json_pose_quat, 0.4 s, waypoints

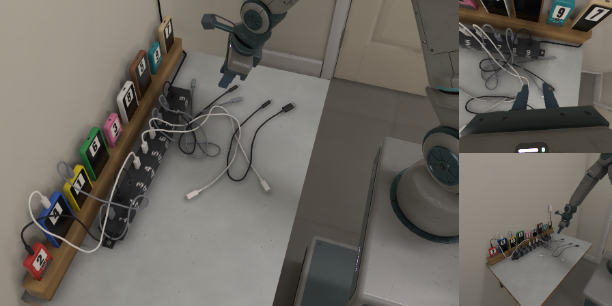R 535 -205 112, 38 -4 -93, 22 -97 13, 29. Base. Camera 281 528 891, 18 -55 -81, -95 -31 -1
{"arm": {"position": [0.535, -0.205, 0.112], "rotation": [0.043, 0.974, 0.120, 0.187], "gripper": 0.029}, "base": [0.000, 0.000, 0.000]}

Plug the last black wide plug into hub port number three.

{"arm": {"position": [0.488, -0.220, 0.108], "rotation": [0.097, 0.967, 0.237, -0.005]}}
